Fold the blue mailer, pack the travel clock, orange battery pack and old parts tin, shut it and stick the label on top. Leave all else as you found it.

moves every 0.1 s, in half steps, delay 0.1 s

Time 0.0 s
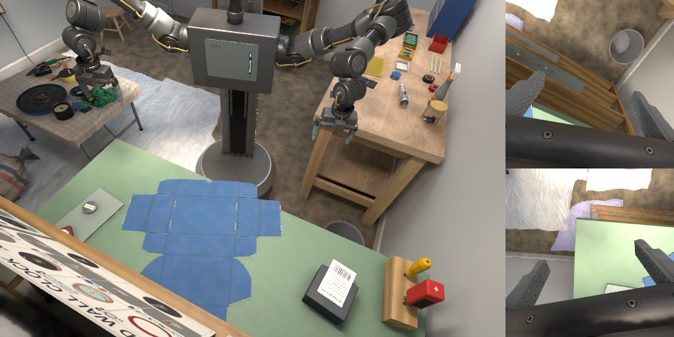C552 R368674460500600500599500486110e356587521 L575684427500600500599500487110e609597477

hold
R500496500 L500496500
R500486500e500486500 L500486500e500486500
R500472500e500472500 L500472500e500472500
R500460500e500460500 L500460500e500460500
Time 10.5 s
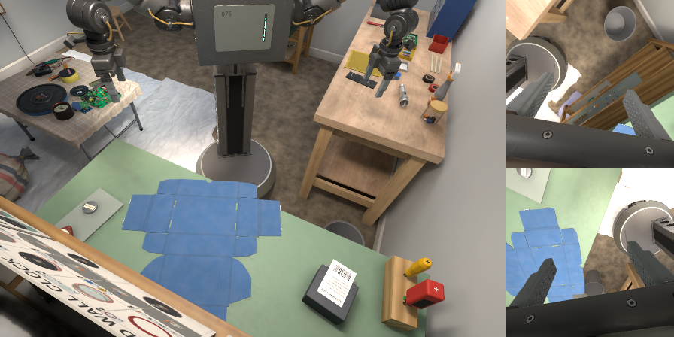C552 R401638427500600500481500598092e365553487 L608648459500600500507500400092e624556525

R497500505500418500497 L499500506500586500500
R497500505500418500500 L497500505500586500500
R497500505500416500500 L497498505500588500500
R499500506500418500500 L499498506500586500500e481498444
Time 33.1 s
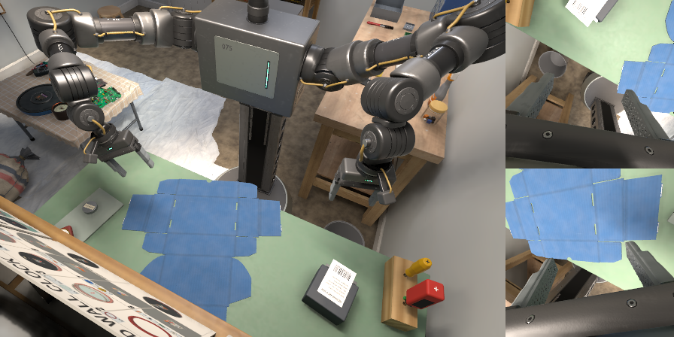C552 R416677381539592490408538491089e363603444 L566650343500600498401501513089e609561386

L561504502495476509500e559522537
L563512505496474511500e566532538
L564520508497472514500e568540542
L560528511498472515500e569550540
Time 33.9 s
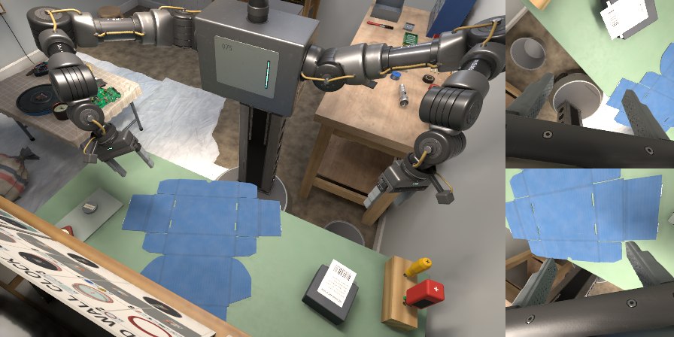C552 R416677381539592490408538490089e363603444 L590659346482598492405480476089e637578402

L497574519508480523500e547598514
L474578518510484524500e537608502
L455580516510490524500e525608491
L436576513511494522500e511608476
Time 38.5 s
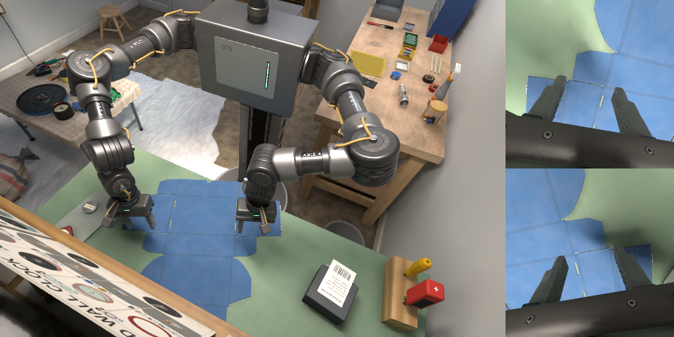C552 R420704347507599487400507501060e395614411 L505704345493599486400493503060e565612347

R500500500
R499506497 L500504500
R501532498 L501530498
R499558502 L500558500
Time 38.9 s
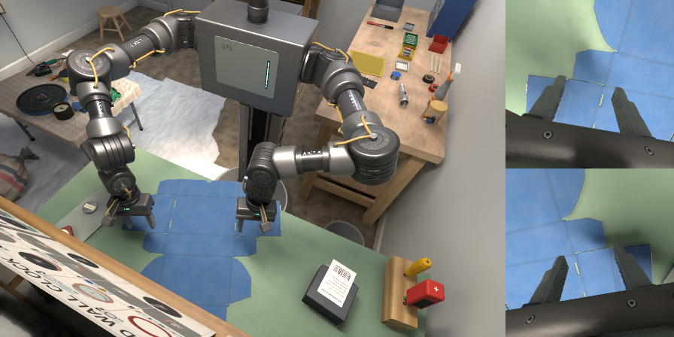C552 R420704347506599486400507501060e395614411 L505703346493599486400493503060e565612347

R500574504 L500574500
R499574502 L498576499500502500500
R500576500 L501574498
R500570500 L500570500
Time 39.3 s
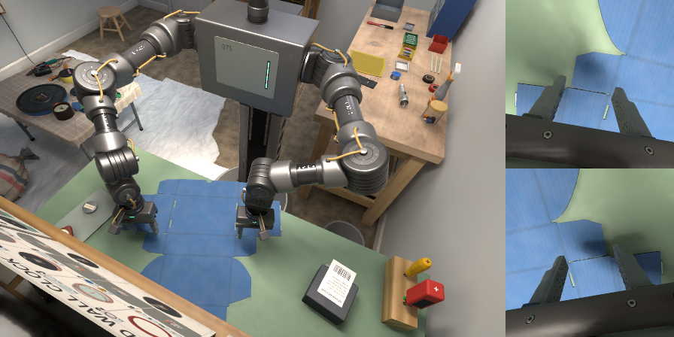C552 R420717348506599487400507501060e396623410 L504717345493599486400493503060e563622347

R501552503 L502552501
R501532503 L499532502
R507514499 L493514501500500500500
R516506500 L486504501
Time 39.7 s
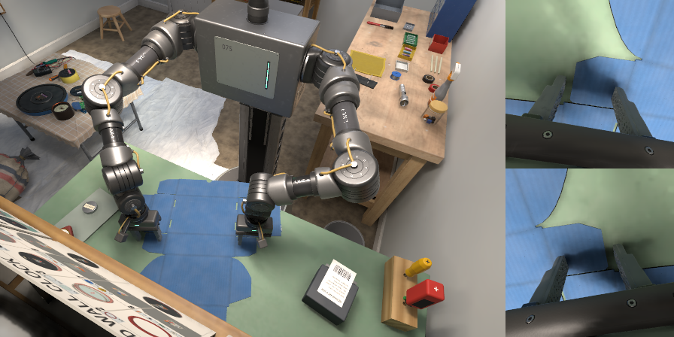C552 R420728348506599486400507501060e398631409 L505728345493599486400493504060e562630347

R519502499 L481500501e479496500
R517502502500502500500 L485502498
R506502515500510500500 L484500491500508500500
R499500531499518497500 L480500482499518502500
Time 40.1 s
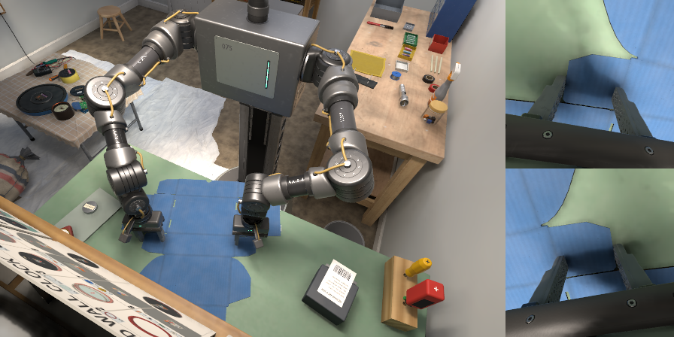C552 R422729348505599486400506502061e399632409 L502729345494599486400494503061e559630347

R494500545500524496500 L472500476500526504500
R492500552500528496500e454494525 L466498470500530504500
R494500556499530497500e456494526 L462498470500532504500
R498500558501530498500e460502526 L462498474500532504500
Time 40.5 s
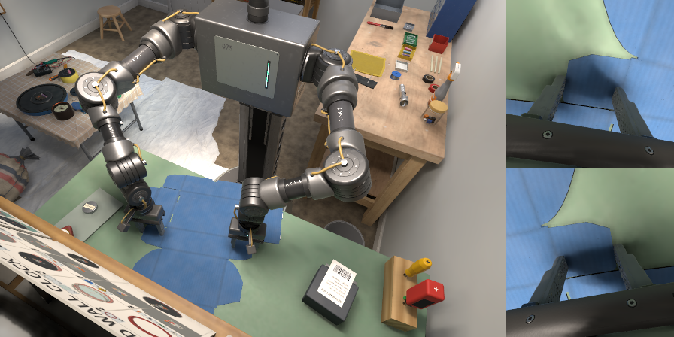C552 R420729356503599485402506518061e391631413 L499729341492599488402494519061e556629347

R501500553502528496500 L464498482498528504500
R503500540500524496500 L469500485498524504500
R511500522 L482500492501516503500
R518500505 L493500496
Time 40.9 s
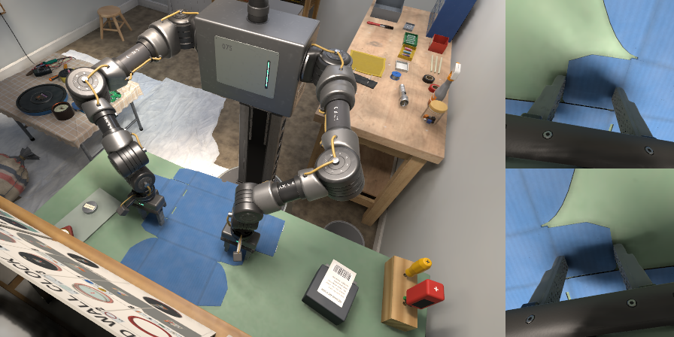C552 R419729366500599484407506537061e384632418 L493729337490599489408495538061e552629347

R517496498 L496500498
R516488495499500493500
R512476495493498480500 L495500502
R512468495488496468500
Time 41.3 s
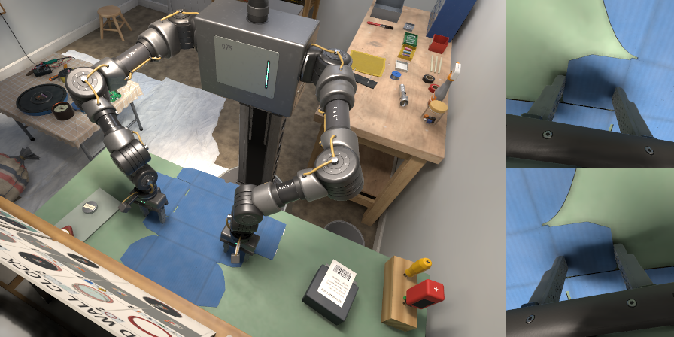C552 R420728367500599485408506539061e384632418 L493729336490599490409495540061e552629347

R515464494485494462500
R518464492485494462500
R522464489483494465500
R527464488484496471500
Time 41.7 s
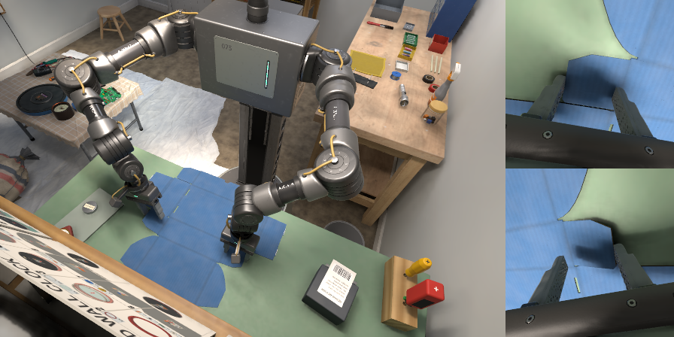C552 R421722367521595477410528534061e373632429 L493729336490599489409495540062e552629347

R536468484488498480500
R546474479491498491500
R560478474
R568486471495498497497
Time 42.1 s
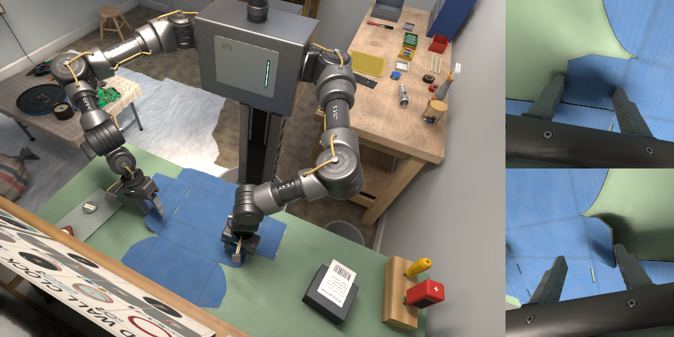C552 R424714365531590470414540531061e369631433 L494729336491599489408496540062e552629347

R567504473
R559522480494500494479e524520477
R542542486496500495500
R525550491497500496486
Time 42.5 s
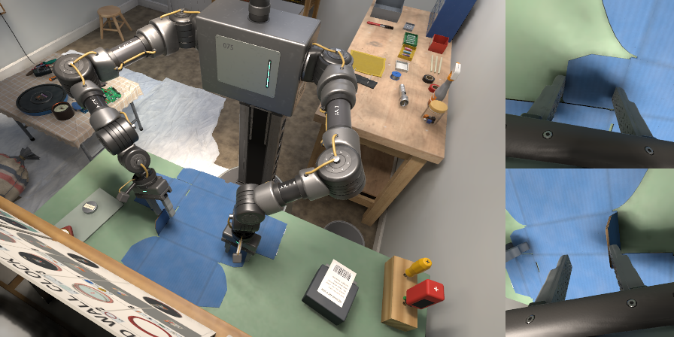C552 R436709360530590467413540529040e375629426 L494729336490599489409495540061e552629348

R521536487495500497500
R521534491 L495500502
R523538492
R521540491 L500500500
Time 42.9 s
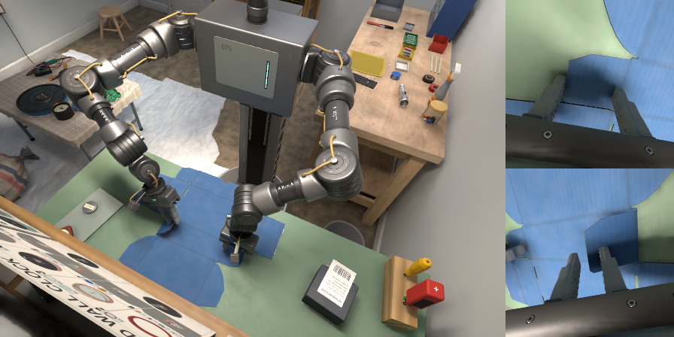C552 R441719359531589466413541528026e379636423 L492729336489599490409494540061e552629347

R515534494
R506526497
R503516499
R501514498
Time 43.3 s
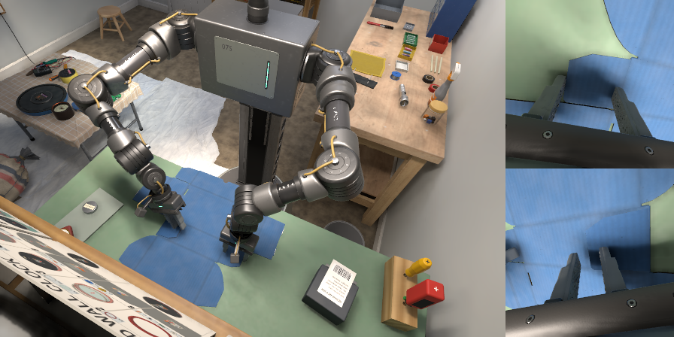C552 R444725357531589466413541528026e382640422 L492729336489599490409494540060e552629347

R500514500 L496502500
L492500502
L492494502501500503500
L492486502502500505500
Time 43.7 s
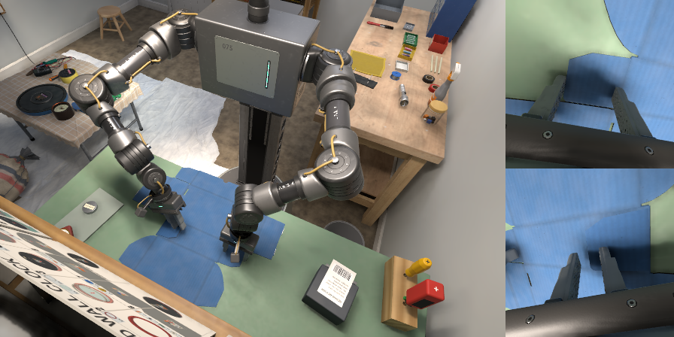C552 R444725357531589465413541528026e382641422 L492729336489599490409494540061e552629347

L491476504507502516500
L488470505512504527500
R503514499 L485466506516506536500
L483464506515506538500
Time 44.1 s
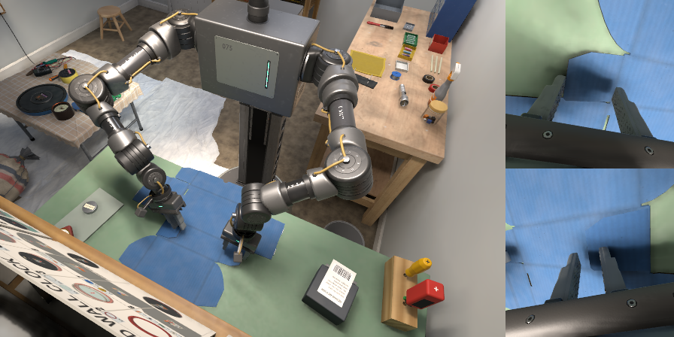C552 R444725357531589466413541528026e382641422 L492725337480598494410484541061e559628347

L476466507515506536500
L467468509510506531500
L456474514506504522500e511500501
L446482518500502512500
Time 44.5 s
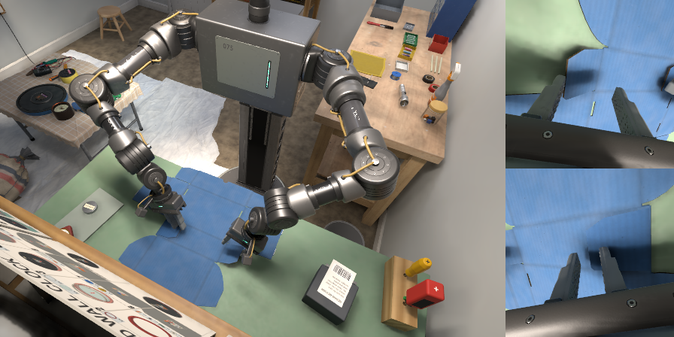C552 R444725357530589466413540528027e382640422 L490717338459591503418461542062e573628348

L434486525
L432494529499500506497
L433508530499502506500
L447528526499502506478
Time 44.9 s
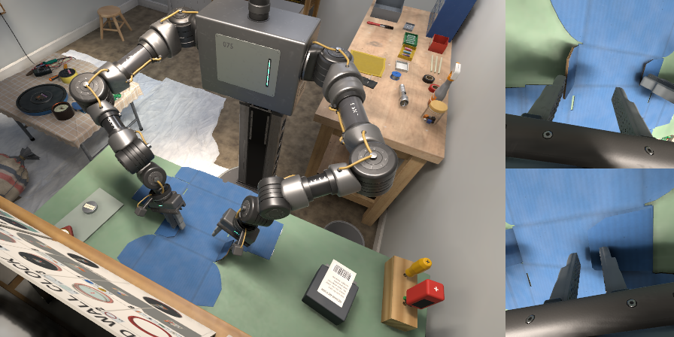C552 R443725358529589465413540528027e382640422 L481709341456590501419460543060e568624347

L462544520
R506514497 L474548513503500504486
L477534505500498504500
R506514497 L478536506
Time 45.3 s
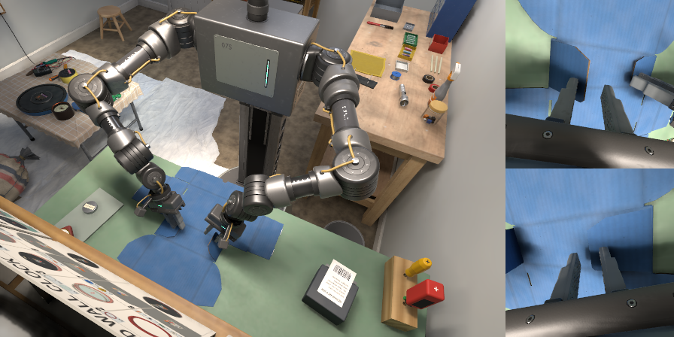C552 R443725358530589466413541528026e382640422 L472715345455589500420459544026e561629347

L478542506499500502500
L481544505
R504514500 L486538504
L493528501
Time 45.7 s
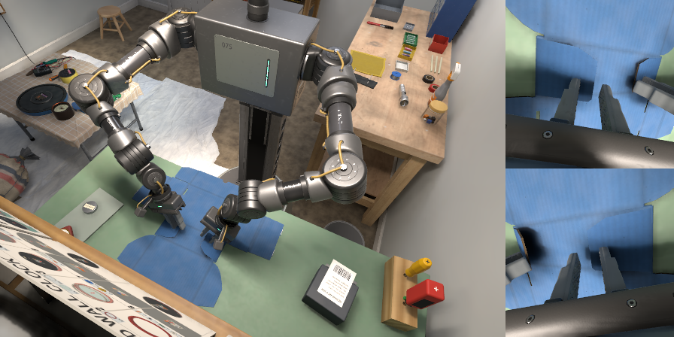C552 R444725357530589466413541528026e382640422 L468722347453589499420458544026e557635348

L496516498
hold
R505514498
hold
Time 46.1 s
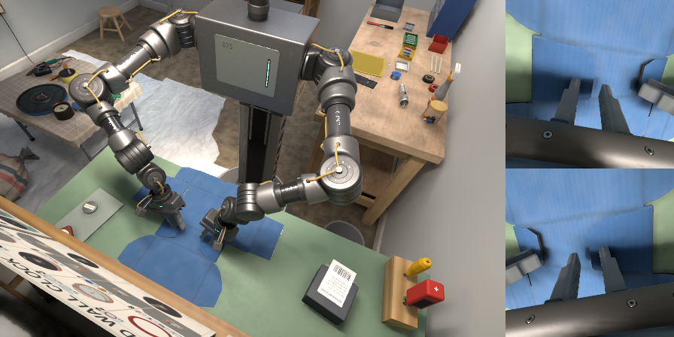C552 R444725357530589465413541528026e382640422 L467725348453588499420458544026e555637348

hold
R504472500 L499466497
R503430499 L502426496e509444491
R495398497 L504398493e512424491
R487398499502500501511 L510400490499500497513
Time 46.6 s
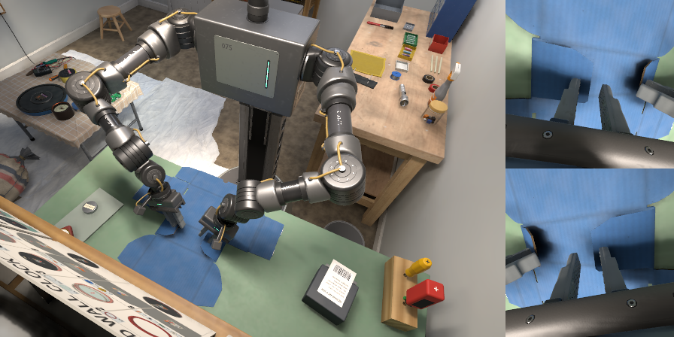C552 R444719357531589466413541528026e381636422 L467719347453588499420458544026e557632347

R454426488505502512500 L522426460495498488500
R422462471510504524522e516436484 L534464425490496476524
R401492459513506530500e530448475 L541492401490492469500
R395506458515508531515 L545506394488492468510
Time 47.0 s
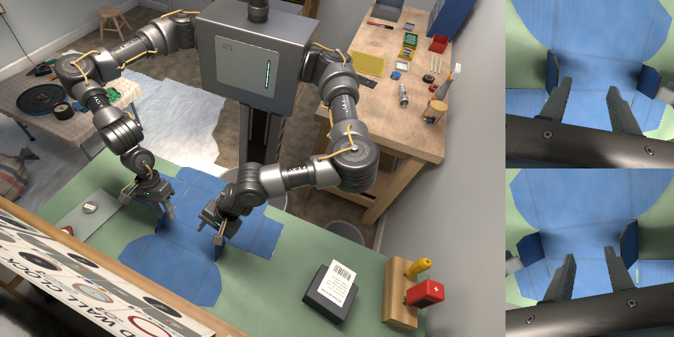C552 R435704355523592468411533530045e380623421 L471703339461592495417466544050e556619347

R395510463515508531500 L547510398488492468500
R400506466511508529500 L542508407487494470500
R436504479507504520500 L528504440490496481500
hold
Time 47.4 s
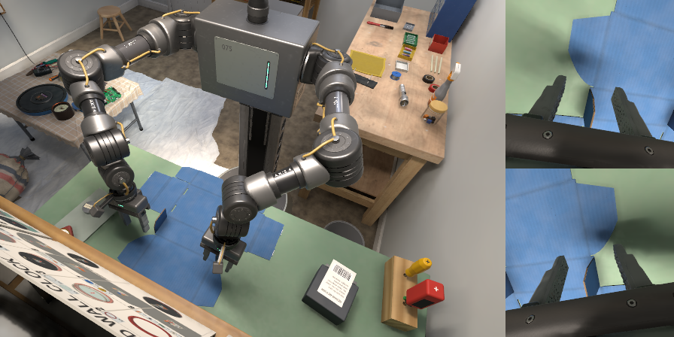C552 R414705347502597477408511538060e388618415 L480705318482597486410489541060e546614348

R496500498 L502500496
hold
hold
hold
